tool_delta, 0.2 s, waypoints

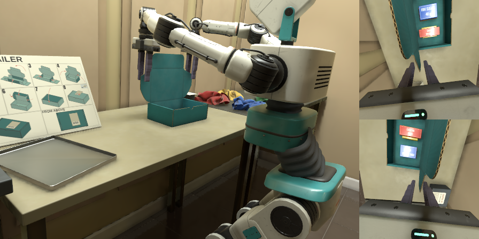R 67 142 1408, -3 100 2, -74 -4 67, 28. L -146 142 1173, -3 100 2, 74 3 -67, 32. Base. Camera 334, 2 26 97, 100 -8 0

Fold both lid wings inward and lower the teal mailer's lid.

R500500500500500501496 L500500501500500500496 B500500500
